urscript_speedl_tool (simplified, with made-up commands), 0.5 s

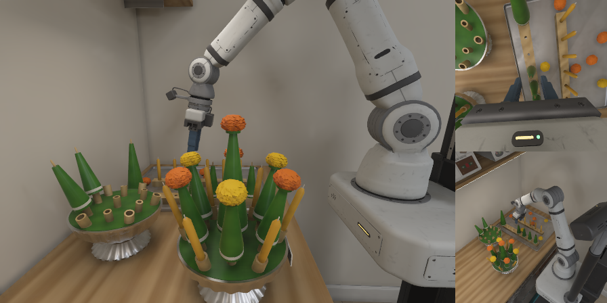R -104 175 676, -18 98 2, 10 0 100, 40. Base. Camera 1156, 0 26 96, 100 0 0

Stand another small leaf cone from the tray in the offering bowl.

speedl(in_tool([-0.003, 0.001, 0.019, 0.00, 0.00, 0.00]), a=5)
rq_move(161)
set_base([0.000, 0.000, 0.000])
